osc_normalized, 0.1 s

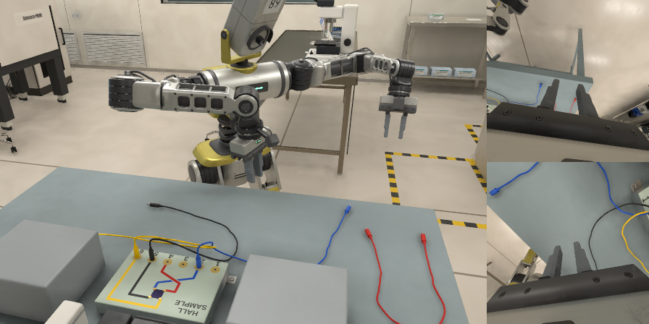R 410 -151 173, -1 11 -99, 42 -90 -11, 24. L 375 375 164, 29 -29 -91, 71 71 0, 34. Base. Camera 1210 -574 684, -80 39 -46, 45 89 -2

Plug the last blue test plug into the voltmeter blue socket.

[0.056, 0.176, -0.001, 0.032, 0.075, -0.193, 0.52, 0.000, 0.000, 0.000, 0.000, 0.000, 0.000, 0.39, 0.000, 0.000, 0.000]
